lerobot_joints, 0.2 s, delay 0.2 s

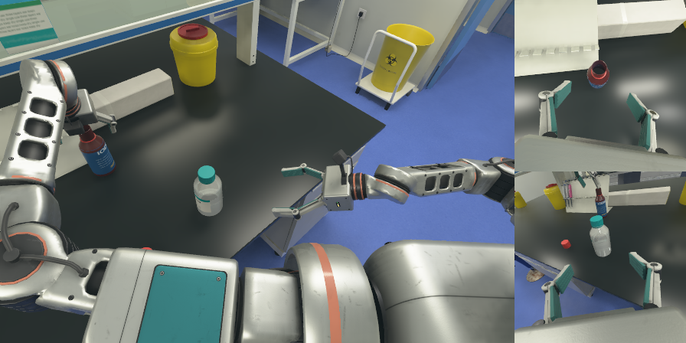R joints 84 2 -86 110 -154 53 29, 416 287 170, 19 87 -46, 98 -22 0, 120. L joints 3 98 12 75 -117 84 -10, 539 819 215, 41 25 -88, 46 -89 -4, 120. Torso joints 215. Camera -15 385 769, 64 -4 -77, 2 -100 7
{"right_j1.pos": 83.7, "right_j2.pos": 1.7, "right_j3.pos": -85.7, "right_j4.pos": 110.2, "right_j5.pos": -154.4, "right_j6.pos": 53.4, "right_j7.pos": 28.8, "right_grip.pos": 83, "left_j1.pos": 3.3, "left_j2.pos": 98.4, "left_j3.pos": 11.6, "left_j4.pos": 75.3, "left_j5.pos": -117.2, "left_j6.pos": 84.4, "left_j7.pos": -10.0, "left_grip.pos": 83, "t1.pos": 215.5}

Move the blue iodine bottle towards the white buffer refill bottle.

{"right_j1.pos": 83.7, "right_j2.pos": 1.7, "right_j3.pos": -85.7, "right_j4.pos": 110.2, "right_j5.pos": -154.3, "right_j6.pos": 53.3, "right_j7.pos": 28.8, "right_grip.pos": 83, "left_j1.pos": 1.1, "left_j2.pos": 98.7, "left_j3.pos": 13.0, "left_j4.pos": 73.7, "left_j5.pos": -116.1, "left_j6.pos": 82.2, "left_j7.pos": -5.1, "left_grip.pos": 83, "t1.pos": 215.4}
